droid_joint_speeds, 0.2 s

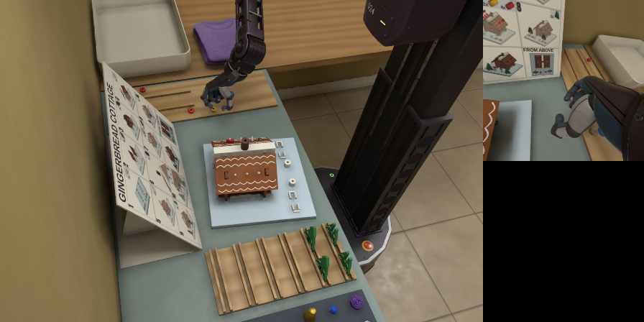R joints 72 28 -106 99 39 -71 137, 510 -41 941, 5 38 -92, 73 -65 -23, 17, tips 14 19 90, 14 60 92, 5 37 62, -8 34 55, -18 33 50. Torso joints 809. Base. Camera 702 751 1750, -20 -58 -79, -96 27 5

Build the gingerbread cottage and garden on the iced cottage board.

[0.06, 0.26, -0.24, 0.07, -0.28, 0.16, -0.55, 0.79, 0.000, 0.000, 0.000, 0.000, 0.000, 0.000, 0.000, 0.000, 0.000, 0.000, 0.000, 0.000, 0.000, 0.000, 0.000, 0.001, 0.000, 0.000, 0.00]
